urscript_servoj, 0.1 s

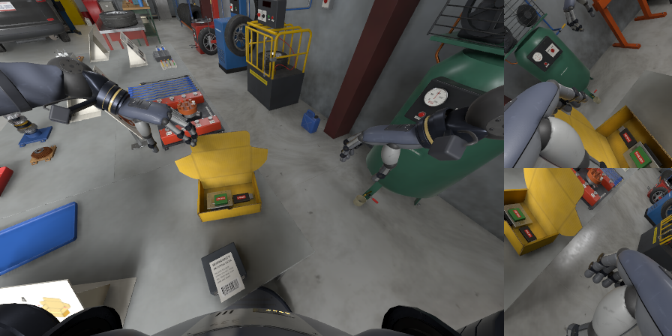R joints 74 84 -54 132 94 -70 14, 407 -270 1184, 0 0 -100, 82 58 0, 67, tips 15 6 124, 21 88 126, 4 88 125, -13 89 122, -28 90 109. L joints 132 59 -133 100 -24 59 107, 477 215 1192, 1 -21 -98, -4 98 -21, 96, tips 15 10 124, 21 -103 125, 4 -104 125, -13 -104 122, -28 -102 103. Torso joints 790. Base. Head 0 49. Camera 129 0 1498, 66 0 -76, 0 -100 0
servoj([1.2991, 1.4745, -0.9425, 2.2995, 1.6451, -1.2266, 0.2394]) # right
rq_move(77) # right
set_thumb([0.015, 0.006, 0.124]) # right
set_index([0.021, 0.088, 0.126]) # right
set_middle([0.004, 0.088, 0.125]) # right
set_ring([-0.013, 0.089, 0.122]) # right
set_little([-0.028, 0.090, 0.109]) # right
servoj([2.2994, 1.0383, -2.3187, 1.7452, -0.4253, 1.0376, 1.8680]) # left
rq_move(0) # left
set_thumb([0.015, 0.010, 0.124]) # left
set_index([0.021, -0.103, 0.125]) # left
set_middle([0.004, -0.104, 0.125]) # left
set_ring([-0.013, -0.104, 0.122]) # left
set_little([-0.028, -0.102, 0.103]) # left
set_torso([0.790])
set_base([0.000, 0.000, 0.0000])
set_head([-0.0006, 0.8556])

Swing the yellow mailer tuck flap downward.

servoj([1.2991, 1.4771, -0.9422, 2.2992, 1.6468, -1.2249, 0.2370]) # right
set_little([-0.028, 0.091, 0.109]) # right
servoj([2.2997, 1.0368, -2.3187, 1.7453, -0.4258, 1.0371, 1.8689]) # left
set_base([0.007, 0.000, 0.0772])
set_head([0.0012, 0.8557])
